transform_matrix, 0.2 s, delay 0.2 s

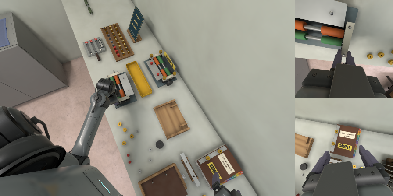R 330 -300 202, 57 0 -82, 0 -100 0, 94. L 295 384 77, 0 0 -100, -44 -90 0, 17. Base. Head 42 69. Camera 202 37 902, 27 24 -93, 66 -75 0
right matrix: 0.820 0.000 0.572 0.330 0.001 -1.000 -0.002 -0.300 0.572 0.002 -0.820 0.202; gripper: 0.094
left matrix: 0.899 -0.437 0.000 0.295 -0.437 -0.899 -0.003 0.384 0.001 0.003 -1.000 0.077; gripper: 0.017
base: 0.000 0.000 0.000
head: 0.725 1.200

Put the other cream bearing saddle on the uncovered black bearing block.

left matrix: 0.900 -0.436 0.001 0.295 -0.436 -0.900 -0.004 0.384 0.003 0.003 -1.000 0.070; gripper: 0.000
